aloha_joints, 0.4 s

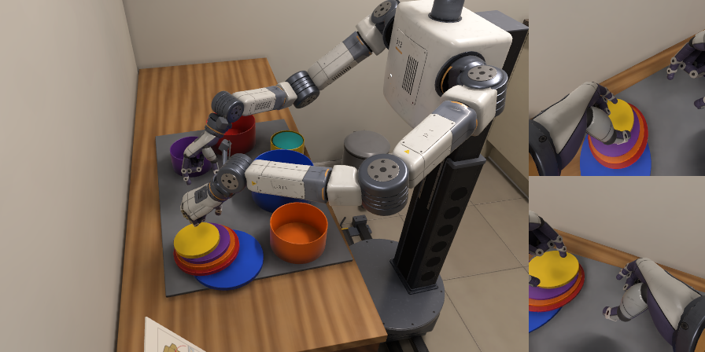R joints 48 8 -38 70 26 -67 48, 703 -20 120, -2 39 -92, 99 -11 -7, 42, tips 15 7 124, 15 86 125, 6 43 75, -10 40 66, -21 39 59. L joints 74 30 -84 65 73 -45 39, 718 128 125, -9 -29 -95, -99 10 6, 42, tips 15 -8 125, 15 -85 125, 6 -44 74, -10 -40 66, -21 -39 59. Torso joints 766. Base. Camera 739 955 935, -17 -75 -64, -97 23 -1
[1.286, 0.520, -1.471, 1.135, 1.271, -0.786, 0.672, 0.43, 0.015, -0.008, 0.125, 0.015, -0.085, 0.125, 0.006, -0.044, 0.074, -0.010, -0.040, 0.066, -0.021, -0.039, 0.059, 0.839, 0.138, -0.665, 1.217, 0.462, -1.169, 0.845, 0.44, 0.015, 0.007, 0.124, 0.015, 0.086, 0.125, 0.006, 0.043, 0.075, -0.010, 0.040, 0.066, -0.021, 0.039, 0.059, 0.766, 0.000, 0.000, 0.000]

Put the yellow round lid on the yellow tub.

[1.264, 0.491, -1.372, 0.819, 1.521, -0.814, 0.210, 0.38, 0.015, -0.009, 0.125, 0.015, -0.083, 0.125, 0.006, -0.044, 0.074, -0.009, -0.040, 0.066, -0.021, -0.039, 0.059, 0.995, -0.066, -0.795, 0.850, 0.438, -1.019, 0.960, 0.37, 0.015, 0.010, 0.124, 0.015, 0.082, 0.125, 0.006, 0.043, 0.074, -0.010, 0.040, 0.066, -0.022, 0.039, 0.059, 0.766, 0.000, 0.000, 0.000]
